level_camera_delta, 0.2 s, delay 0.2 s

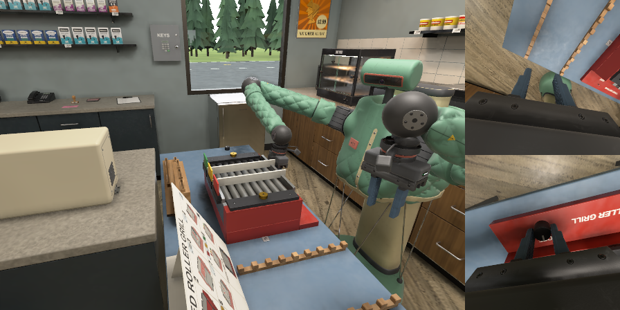R 201 570 1050, -7 100 -2, 27 0 -96, 31. L 337 331 476, 0 100 0, -50 0 86, 42. Base. Camera 613, 0 40 92, 100 0 0

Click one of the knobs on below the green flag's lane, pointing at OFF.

R501512500500500500490 L500500500500500500500 B500500500
